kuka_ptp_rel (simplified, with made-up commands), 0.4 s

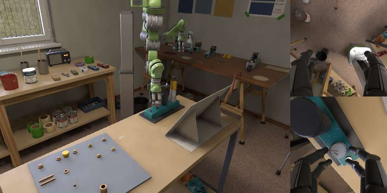R joints 90 -15 17 113 114 155 106, 82 -487 94, -1 0 -100, 15 -99 0, 51, tips 18 -33 147, 18 34 147, -18 26 146, -18 -26 146. L joints 38 -11 76 53 106 164 158, 416 457 233, 0 0 -100, 0 -100 0, 126, tips 18 74 147, 18 -74 147, -18 -74 147, -18 74 147. Torso joints 810. Base. Camera -43 -1734 751, 4 90 -44, 100 -4 2

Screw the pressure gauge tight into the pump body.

R: PTP_REL {A1 -1.08, A2 -1.99, A3 7.30, A4 -6.61, A5 3.13, A6 -3.30, A7 -40.78}
R: SET_index({index_x 0.0, index_y -1.3, index_z 0.0})
R: SET_middle({middle_x 0.0, middle_y 0.9, middle_z 0.2})
R: SET_ring({ring_x 0.0, ring_y -1.1, ring_z 0.1})
